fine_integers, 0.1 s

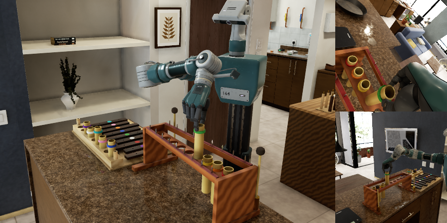R 575 41 274, 1 0 -100, 100 2 1, 16, tips 15 24 124, 15 67 125, 7 44 65, -10 42 58, -21 40 53. Base. Camera 1519 431 663, -83 -45 -32, -48 88 1
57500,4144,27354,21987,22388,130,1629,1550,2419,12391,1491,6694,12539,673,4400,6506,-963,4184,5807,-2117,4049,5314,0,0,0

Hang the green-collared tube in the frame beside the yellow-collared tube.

57530,4199,25316,21980,22390,129,178,1606,2989,12290,1555,6160,12431,672,4400,6517,-974,4187,5795,-2077,4048,5333,2,-2,0
